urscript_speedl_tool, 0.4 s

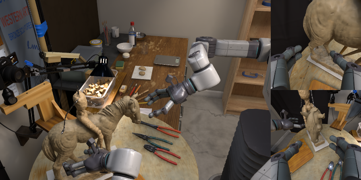R 52 562 679, -86 50 -11, -8 8 99, 74, tips 0 -46 145, 12 45 147, -12 45 147. L -211 664 519, -77 47 43, 55 16 82, 76, tips 0 47 146, 12 -46 147, -12 -46 147. Camera 893, -1 58 82, 100 1 0

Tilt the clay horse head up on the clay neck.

speedl(in_tool([0.000, -0.001, 0.012, 0.00, 0.00, 0.00]), a=5) # right
rq_move(122) # right
set_thumb([0.000, 0.013, 0.000]) # right
set_index([0.000, -0.012, 0.000]) # right
set_middle([0.000, -0.012, 0.000]) # right
speedl(in_tool([0.001, 0.002, 0.015, 0.00, 0.00, 0.00]), a=5) # left
rq_move(116) # left
set_thumb([0.000, -0.012, -0.001]) # left
set_index([0.000, 0.013, 0.000]) # left
set_middle([0.000, 0.013, 0.000]) # left
